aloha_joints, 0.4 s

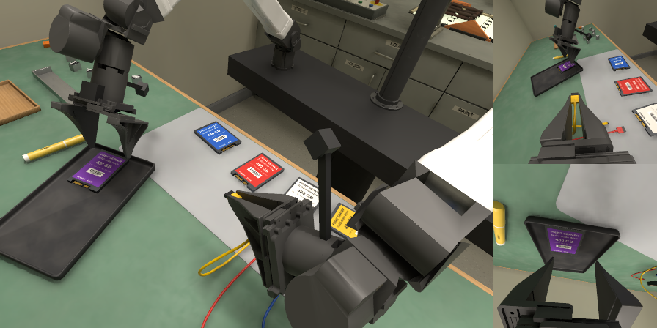R joints 5 50 64 33 74 -23, 626 -219 62, 51 32 -80, -54 84 -1, 75. L joints 5 49 69 38 29 107, 566 85 163, 12 -89 -45, -99 -6 -14, 13. Camera 750 266 477, -52 -50 -69, -75 65 10
[0.089, 0.853, 1.211, 0.670, 0.510, 1.870, 0.17, 0.089, 0.868, 1.112, 0.575, 1.293, -0.402, 1.00]

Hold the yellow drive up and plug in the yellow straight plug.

[0.089, 0.853, 1.211, 0.670, 0.510, 1.870, 0.04, 0.228, 0.718, 1.362, 0.514, 1.239, -0.497, 1.00]
